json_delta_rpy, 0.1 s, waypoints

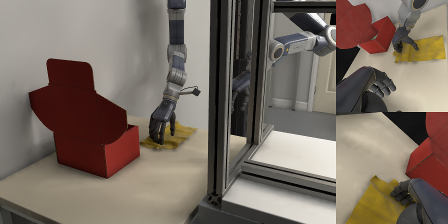R 434 -65 15, 2 0 -100, 100 1 2, 77, tips 15 -1 124, 21 91 126, 4 90 125, -12 87 122, -27 87 109. L 345 173 143, 0 0 -100, -67 74 0, 39, tips 15 -20 124, 21 -74 125, 4 -74 125, -13 -75 122, -28 -76 109. Base. Camera 1452 559 549, -81 -49 -34, -51 86 -3

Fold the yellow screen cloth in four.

{"right": {"position": {"x": 17.1, "y": -1.5, "z": -2.0}, "rotation": {"roll": 0.0, "pitch": -0.1, "yaw": -0.1}, "grip": 0.78, "thumb": {"thumb_x": 0.5, "thumb_y": 2.3, "thumb_z": 0.3}, "index": {"index_x": 0.0, "index_y": 0.2, "index_z": -0.8}, "middle": {"middle_x": 0.0, "middle_y": 0.7, "middle_z": 0.3}, "ring": {"ring_x": 0.0, "ring_y": -0.2, "ring_z": 0.0}, "little": {"little_x": -0.2, "little_y": 0.2, "little_z": -0.2}}, "left": {"position": {"x": -0.4, "y": -0.5, "z": 0.6}, "rotation": {"roll": 0.0, "pitch": 0.0, "yaw": -0.2}, "thumb": {"thumb_x": 0.2, "thumb_y": -0.4, "thumb_z": 0.0}, "index": {"index_x": -0.1, "index_y": 0.8, "index_z": 0.0}, "middle": {"middle_x": 0.0, "middle_y": -0.1, "middle_z": 0.0}, "ring": {"ring_x": 0.0, "ring_y": -0.1, "ring_z": 0.0}, "little": {"little_x": 0.1, "little_y": -0.2, "little_z": 0.0}}, "base": {"forward": 0.4, "left": 0.3, "turn_left": 0.0}}
